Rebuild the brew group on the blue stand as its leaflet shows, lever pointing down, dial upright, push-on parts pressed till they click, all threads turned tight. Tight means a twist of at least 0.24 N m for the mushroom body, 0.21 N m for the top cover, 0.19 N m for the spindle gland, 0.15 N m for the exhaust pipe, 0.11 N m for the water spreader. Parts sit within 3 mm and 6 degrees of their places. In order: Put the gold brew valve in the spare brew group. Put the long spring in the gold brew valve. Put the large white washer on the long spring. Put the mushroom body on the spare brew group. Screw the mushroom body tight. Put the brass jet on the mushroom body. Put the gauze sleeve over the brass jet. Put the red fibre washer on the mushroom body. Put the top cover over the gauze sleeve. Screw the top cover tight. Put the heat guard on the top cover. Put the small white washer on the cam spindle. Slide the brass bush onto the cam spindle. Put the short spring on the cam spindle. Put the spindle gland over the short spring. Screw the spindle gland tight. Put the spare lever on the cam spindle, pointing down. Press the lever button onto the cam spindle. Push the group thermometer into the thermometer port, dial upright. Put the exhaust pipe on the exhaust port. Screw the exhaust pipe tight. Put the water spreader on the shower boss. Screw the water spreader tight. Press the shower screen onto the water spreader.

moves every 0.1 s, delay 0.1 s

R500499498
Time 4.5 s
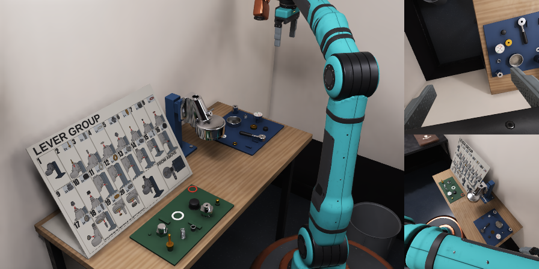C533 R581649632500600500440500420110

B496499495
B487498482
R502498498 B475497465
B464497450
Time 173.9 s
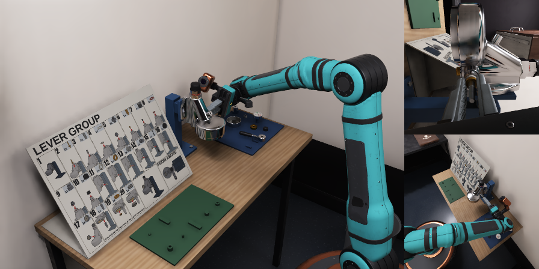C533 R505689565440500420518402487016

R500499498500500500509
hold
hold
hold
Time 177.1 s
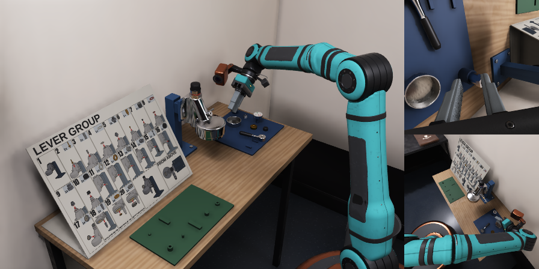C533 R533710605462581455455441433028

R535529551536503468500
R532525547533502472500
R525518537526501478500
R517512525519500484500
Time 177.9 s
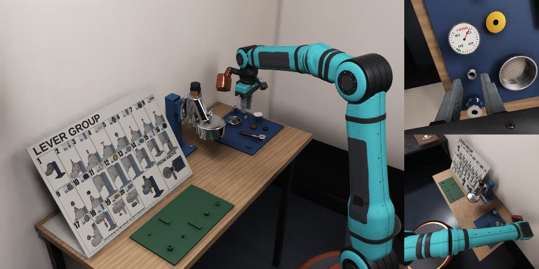C533 R547721625499600500440499420028

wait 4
R500499498
hold
hold
hold
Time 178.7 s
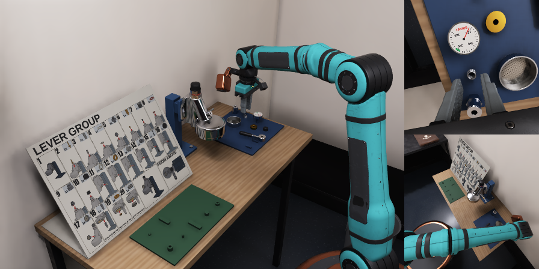C533 R546721625499600500440500420028

R500505499
R500512499
R500515499
R500515499
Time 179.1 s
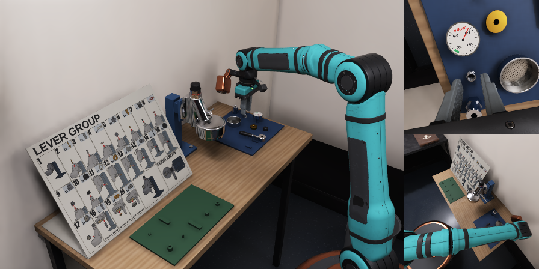C533 R546724625499600500440500420028

R500512499
R500510499
hold
hold
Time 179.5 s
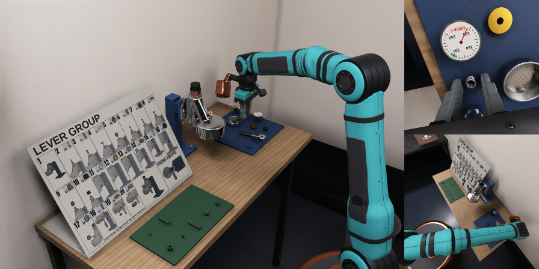C533 R546729625499600500440500420028

hold
R501499499500500500472
hold
hold
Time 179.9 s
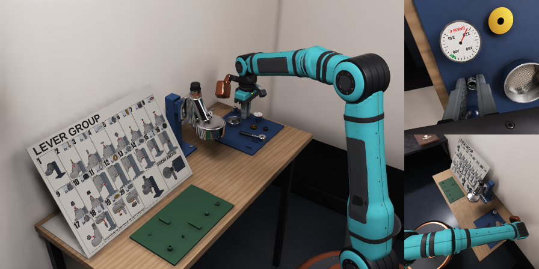C533 R546729625499600500440500420014

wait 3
R499489498499500500500
R498480495497500502500
R491470485490500509500
R484467474483500516500
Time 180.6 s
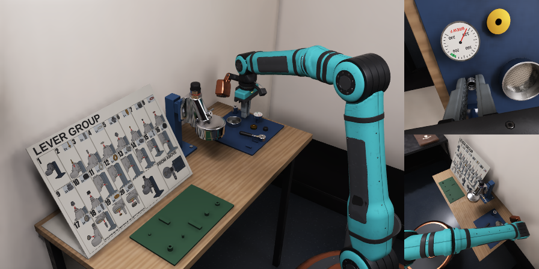C533 R546725624498600498440497420014

R476465463475499524500
R471465456469498528500
R469465453466496531500
R468466453465496532500
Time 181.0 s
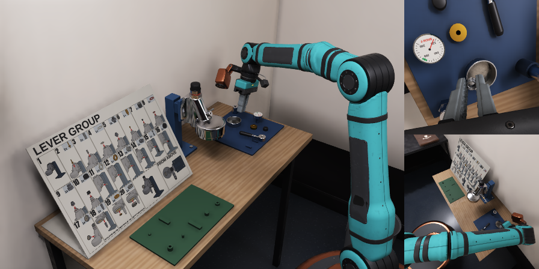C533 R539715614477594475445466424014

R469465454465495533500
R470464454465495534500
R471463455466494534500
R472463457466494534500
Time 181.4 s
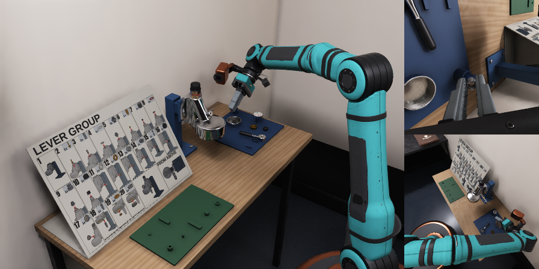C533 R527703596447557438474419448014

R474465459468494532500
R476469461472495529500
R479477466480496522500
R481486470487498513500
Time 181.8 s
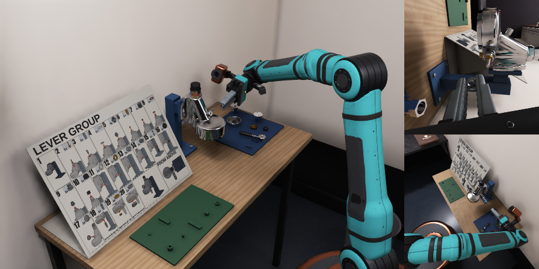C533 R518691582439511422509403479014

R484493476494499506500
R487497481
R491498486
R494499490
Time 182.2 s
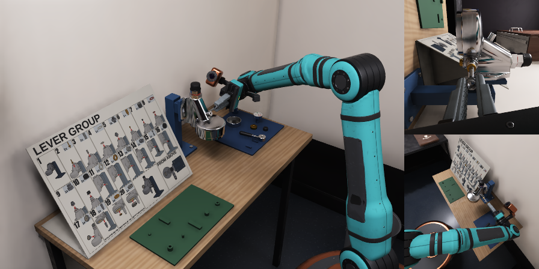C533 R513689575440500420517402486014

hold
hold
R500499499
hold
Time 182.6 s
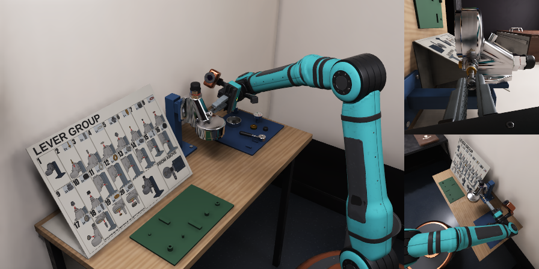C533 R511689573440500420518403486014

hold
R498499495
R495499491
R492499488
R491499487
R491499487
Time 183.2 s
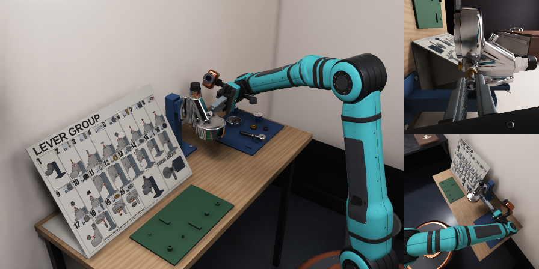C533 R509689570440500420518403486014

R492499487
R493499490
R495499492
hold
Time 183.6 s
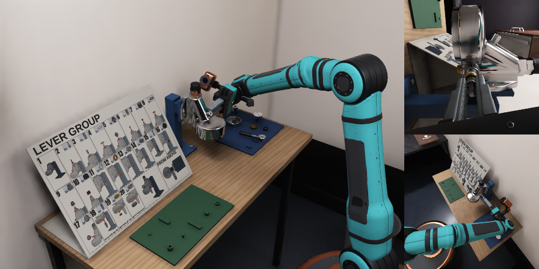C533 R506689567440500420517402486014

R499498497500500501510
R500498498500500501509
hold
R501499499
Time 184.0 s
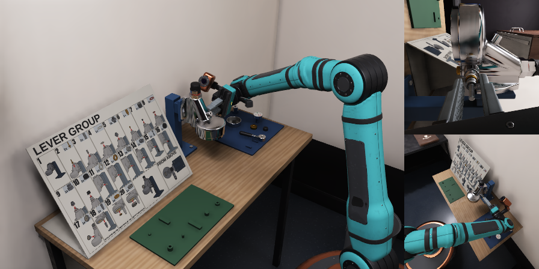C533 R506689566440500420518403486023

hold
hold
hold
hold
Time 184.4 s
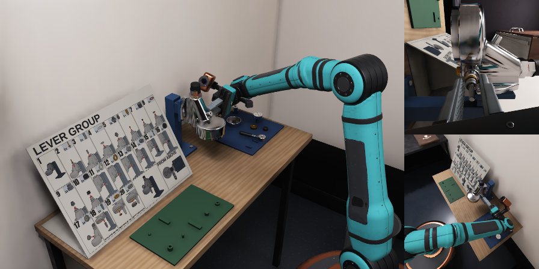C533 R506689566440500420518403486023

hold
R506499507
R512499515500500500515
R518499523
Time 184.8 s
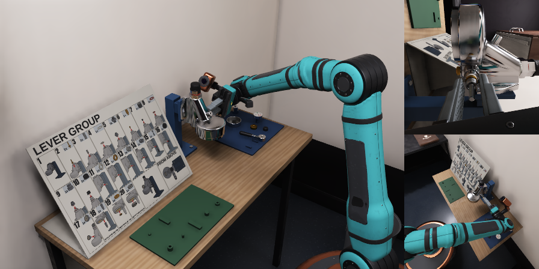C533 R506689566440500420518403486023

R521500528501500499500
R522504533507500496500
R522510538515500492500
R521518544526500486500
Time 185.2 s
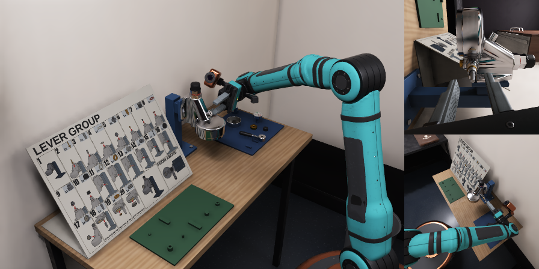C533 R513690577440505420516403482038

R521524550534499481500
R521528554540498478500
R522529557542497476500
R523529559543495475500
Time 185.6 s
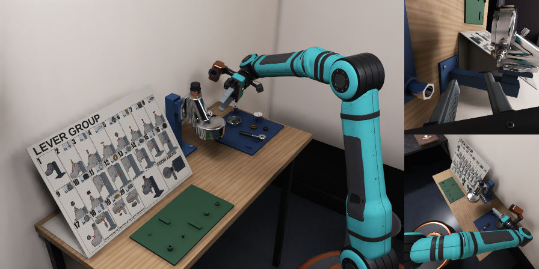C533 R520699594446547430496415447038

R524528561543494475500
R524527563543492475500
R525526563542491475500
R523523559539490476500
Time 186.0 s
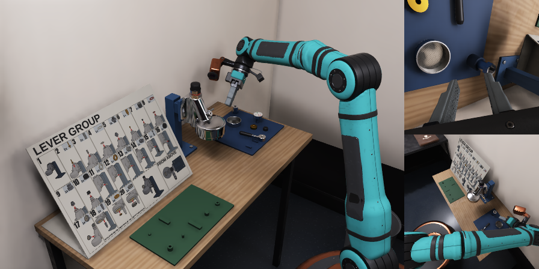C533 R529709615470587460482454413038

R521521553535490478500
R516516541527492483500
R511512529519494488500
R506507515
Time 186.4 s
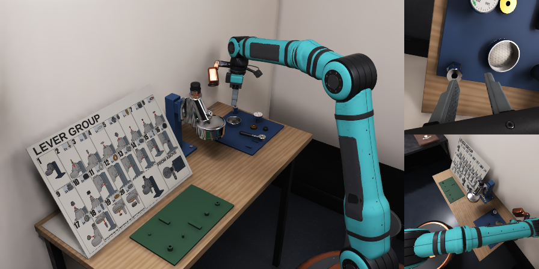C533 R535716631494599491485490402038

R502503506505498497500
hold
hold
hold
